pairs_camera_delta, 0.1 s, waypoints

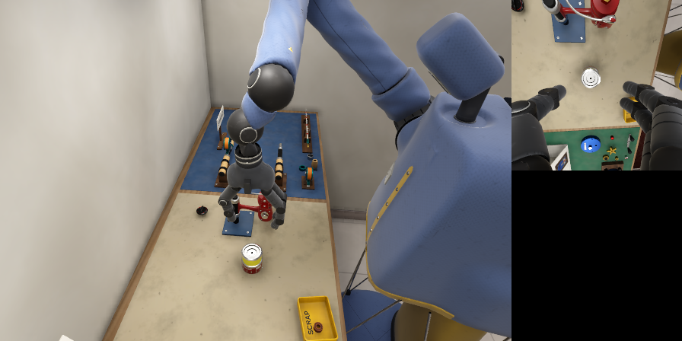R -2 119 801, 7 79 61, 99 3 -16, 93, tips 0 -63 177, 15 53 178, -15 52 178. Camera 781, 0 -79 -61

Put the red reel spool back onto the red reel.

position x=-8 y=+56 z=+34 rotation rx=+0.3 ry=-2.9 rz=+2.8 grip=-15 thumb thumb_x=+0 thumb_y=+12 thumb_z=+0 index index_x=+0 index_y=-4 index_z=+0 middle middle_x=+0 middle_y=-2 middle_z=+0
